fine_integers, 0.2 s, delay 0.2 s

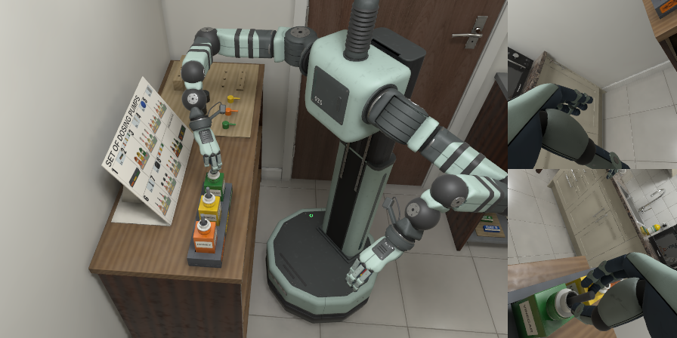R 467 -93 180, 5 6 -100, 16 98 7, 20, tips 13 23 104, 20 56 105, 5 56 105, -8 34 55. L 341 419 192, 1 0 -100, -100 6 -1, 81, tips 13 10 103, 18 -89 104, 3 -89 105, -11 -90 102. Base. Camera 831 685 1067, -38 -57 -73, -84 55 0
46724,-9326,17986,2513,30800,962,2040,1292,2312,10377,1978,5599,10510,502,5624,10492,-823,3416,5498,34091,41871,19236,-21503,22810,-85,8060,1262,1030,10332,1775,-8900,10427,334,-8949,10526,-1055,-9013,10209,0,0,0

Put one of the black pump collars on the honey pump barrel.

46725,-9345,20602,2510,30796,962,2103,1267,2298,10380,2033,5633,10508,499,5633,10489,-821,3425,5531,34073,41865,19243,-21496,22801,-74,8060,1259,1027,10332,1776,-8898,10428,334,-8947,10526,-1057,-9014,10208,10,2,2
